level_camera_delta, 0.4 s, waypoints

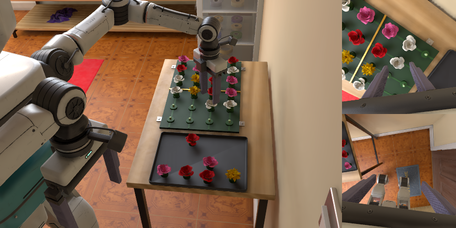R -192 589 421, 0 100 0, -44 0 -90, 128. L 79 807 1014, 0 100 0, 52 0 -86, 60. Base. Camera 889, -5 66 75, 100 7 0

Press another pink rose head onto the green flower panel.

R500500500 L460479431500500501500 B500500500
